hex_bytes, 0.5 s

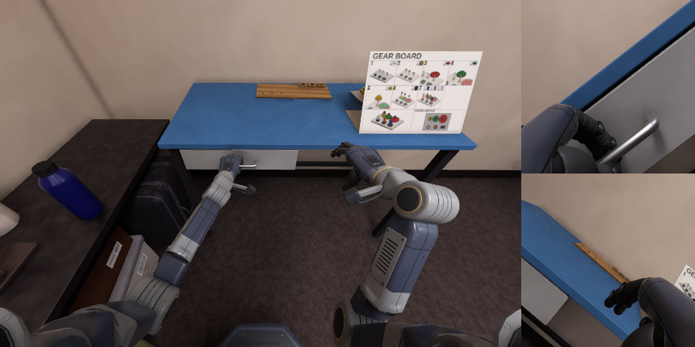R 226 396 394, -8 86 50, -15 -50 85, 83, tips 15 -2 125, 24 96 125, 6 96 126, -10 40 66, -21 39 60. L -89 578 596, 10 77 63, -11 64 -76, 0, tips 17 -45 123, 23 -55 123, 8 -49 122, -10 -43 56, -22 -42 51. Base. Head 0 46. Camera 1323, 0 72 69, 100 0 0

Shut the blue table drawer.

8008008008008008002258008008008008008008008008008008008008008008007F97CD818800800800FFF7EA8008008037ED80C800800800800800800800800800800800800800800
